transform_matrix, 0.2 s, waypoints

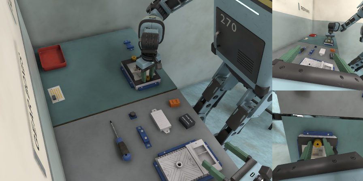R 367 -187 50, 0 0 -100, 97 25 0, 35. L 395 334 184, 26 -96 -7, -96 -25 -16, 110. Base. Camera 801 574 873, -31 -62 -72, -91 42 2
right matrix: -0.250 0.968 0.000 0.367 0.968 0.250 0.003 -0.187 0.003 0.001 -1.000 0.050; gripper: 0.035
left matrix: -0.133 -0.955 0.265 0.395 -0.111 -0.251 -0.962 0.334 0.985 -0.157 -0.072 0.184; gripper: 0.110
base: 0.000 0.000 0.000

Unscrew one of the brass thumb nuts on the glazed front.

right matrix: -0.319 0.948 0.000 0.366 0.948 0.319 0.003 -0.186 0.003 0.001 -1.000 0.050
left matrix: -0.131 -0.955 0.265 0.395 -0.110 -0.252 -0.962 0.335 0.985 -0.155 -0.072 0.184
